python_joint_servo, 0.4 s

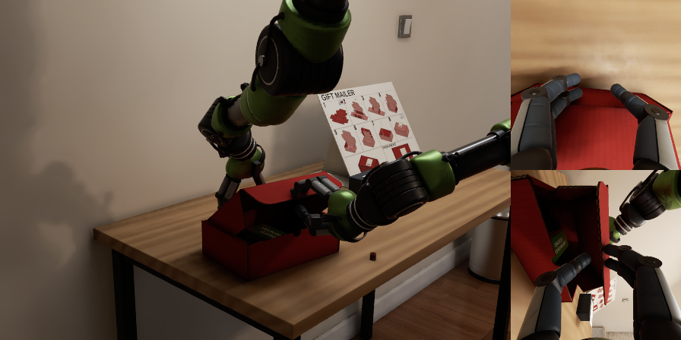R joints -65 -13 85 -51 -61 88, 416 12 151, 100 -4 -5, 5 0 100, 19, tips 0 -16 145, 12 20 146, -12 20 146. L joints -16 28 43 48 -57 79, 627 -11 73, 21 -7 -98, -2 -100 7, 42, tips 0 31 145, 12 -30 147, -12 -27 146. Torso joints 805. Base. Camera -312 742 501, 74 -62 -27, -64 -77 1
right.servo_j([-1.128, -0.223, 1.482, -0.885, -1.070, 1.542])
right.gripper.move(0.019)
right.move_thumb(0.000, -0.016, 0.145)
right.move_index(0.012, 0.020, 0.146)
right.move_middle(-0.012, 0.020, 0.146)
left.servo_j([-0.283, 0.485, 0.759, 0.842, -0.991, 1.375])
left.gripper.move(0.042)
left.move_thumb(0.000, 0.031, 0.145)
left.move_index(0.012, -0.030, 0.147)
left.move_middle(-0.012, -0.027, 0.146)
torso.move(0.805)
base.move(0.000, 0.000, 0.000)

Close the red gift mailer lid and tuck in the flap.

right.servo_j([-1.052, -0.297, 1.938, -0.352, -1.388, 1.231])
right.gripper.move(0.060)
right.move_thumb(0.000, -0.039, 0.145)
right.move_index(0.012, 0.039, 0.146)
right.move_middle(-0.012, 0.038, 0.147)
left.servo_j([-0.282, 0.483, 0.760, 0.844, -0.988, 1.376])
left.gripper.move(0.043)
left.move_thumb(0.000, 0.030, 0.145)
left.move_middle(-0.012, -0.029, 0.147)
